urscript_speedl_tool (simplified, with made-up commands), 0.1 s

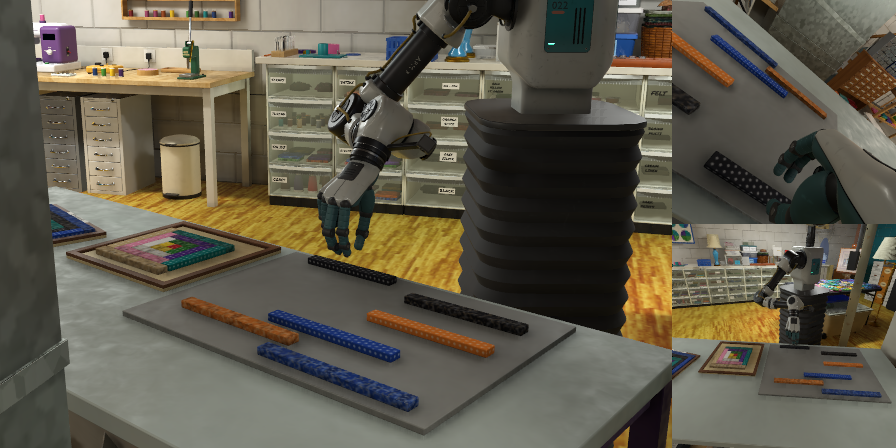R 25 418 1354, -1 100 -2, -64 -2 -77, 26, tips 15 26 124, 24 67 125, 6 67 125, -10 40 66, -21 39 60. Base. Camera 1316, 0 27 96, 100 0 0

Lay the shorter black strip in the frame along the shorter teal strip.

speedl(in_tool([0.005, 0.002, 0.049, 0.00, 0.00, 0.00]), a=5)
rq_move(186)
set_thumb([0.000, 0.000, 0.000])
set_index([0.000, 0.000, 0.000])
set_middle([0.000, 0.000, 0.000])
set_ring([0.000, 0.000, 0.000])
set_little([0.000, 0.000, 0.000])
set_base([0.000, 0.000, 0.00])
